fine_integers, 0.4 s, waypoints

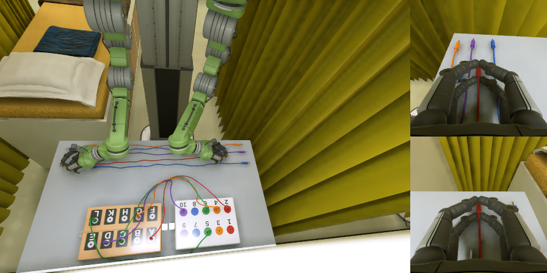R 426 -404 27, 4 -87 -50, -100 -4 0, 0, tips 18 -6 146, 18 6 146, -18 9 147, -18 -9 147. L 398 263 27, -3 86 -50, 100 4 0, 0, tips 18 6 146, 18 -6 146, -18 -9 146, -18 9 146. Base. Camera 795 4 851, -51 19 -84, 10 98 16
42578,-40411,2732,16167,-15576,9412,0,1842,-615,14606,1842,615,14588,-1842,911,14653,-1842,-895,14661,39819,26319,2723,-15514,-16083,-8963,0,1840,616,14623,1842,-611,14648,-1842,-930,14634,-1842,928,14632,0,0,0

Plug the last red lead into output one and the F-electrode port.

42621,-40390,3657,16192,-15559,9350,0,1842,238,14292,1842,-553,14088,-1842,-549,14090,-1842,535,14095,39826,26304,3854,-15516,-16054,-8936,0,1840,-218,14238,1842,567,14044,-1842,461,14088,-1842,-455,14089,75,-23,1
